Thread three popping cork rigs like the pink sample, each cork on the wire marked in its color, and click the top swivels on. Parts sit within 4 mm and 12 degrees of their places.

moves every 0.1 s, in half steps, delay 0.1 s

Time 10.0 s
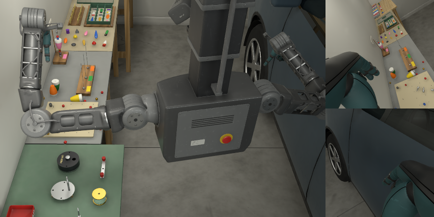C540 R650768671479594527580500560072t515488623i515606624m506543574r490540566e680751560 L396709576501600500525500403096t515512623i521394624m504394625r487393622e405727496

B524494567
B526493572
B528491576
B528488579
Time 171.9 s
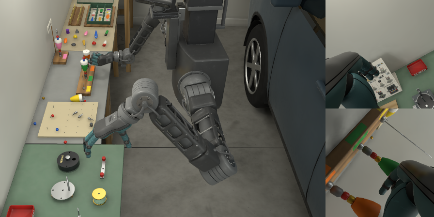C540 R409816734412499547453500412034t515513624i515581625m506543574r490540566e509737736 L470709452501600501599499516096t515512623i521394624m504394625r487393622e553728453

hold
hold
hold
R504500497t500512500i500488500
R508500490498500498500
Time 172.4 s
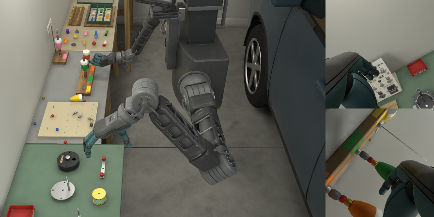C540 R412816733412499547453500412034t515513624i515581625m506543574r490540566e510736736 L470709452501600501599499516096t515512623i521394624m504394625r487393622e553728453

R517498481493504495500t500511500i500488500
R523494469486506492500t500499500i500499500
R532492451480510490500t500501500i500498500m500500498r500500498
R537490436473514487500t500503500i500497500m500501500r499500500
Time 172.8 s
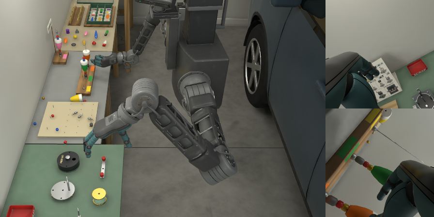C540 R415816729413504549451497413017t515524624i515568625m506543574r490540566e510732737 L470709452501600501599499516096t515512623i521394624m504394625r487393622e553728453

R537490426469516485500t500504500m500500501r500500501
R530490423469514485500t500501500i499500500m500500501
R518492419469514485500t500503499i500497499m500500499r500500499
R507494415469516485500t500502500i500499500m499500500r500501500
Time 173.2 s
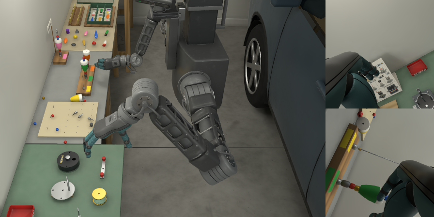C540 R423815715420524555441485420014t515526624i515566625m506543574r490540566e510726737 L470709452501600501599499516096t515512623i521394624m504394625r487393622e553728453

R496496415471516485500t500503500i500497500m500500499r500500499
R491498416471514485500i500498500m500500498r500500498
R483500418469514485500t500499500i500501500m500500501r500500501
R481502418469514485500t500499500i500501500r500500501
